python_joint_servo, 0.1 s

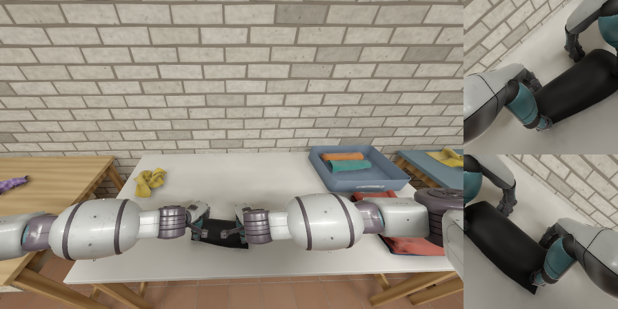R joints 82 42 -102 125 19 -77 92, 538 -43 826, 0 1 -100, 100 9 0, 79, tips 21 7 153, 30 105 155, 6 107 155. L joints 79 55 -97 126 20 -63 78, 548 130 825, 0 -1 -100, -98 20 0, 81, tips 21 -9 153, 30 -111 155, 5 -109 155. Torso joints 516. Base. Head 0 38. Camera 176 0 1501, 79 0 -62, 0 -100 0
right.servo_j([1.439, 0.727, -1.782, 2.177, 0.339, -1.335, 1.612])
right.gripper.move(0.079)
right.move_thumb(0.021, 0.007, 0.153)
right.move_index(0.030, 0.105, 0.155)
right.move_middle(0.006, 0.107, 0.155)
left.servo_j([1.372, 0.953, -1.694, 2.192, 0.351, -1.099, 1.365])
left.gripper.move(0.081)
left.move_thumb(0.021, -0.009, 0.153)
left.move_index(0.030, -0.111, 0.155)
left.move_middle(0.005, -0.109, 0.155)
torso.move(0.516)
base.move(0.000, 0.000, 0.000)
head.move(-0.001, 0.663)

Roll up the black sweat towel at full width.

right.gripper.move(0.071)
right.move_thumb(0.021, 0.012, 0.153)
right.move_index(0.030, 0.103, 0.155)
right.move_middle(0.006, 0.104, 0.155)
left.gripper.move(0.075)
left.move_thumb(0.021, -0.012, 0.153)
left.move_index(0.030, -0.107, 0.155)
left.move_middle(0.005, -0.104, 0.155)
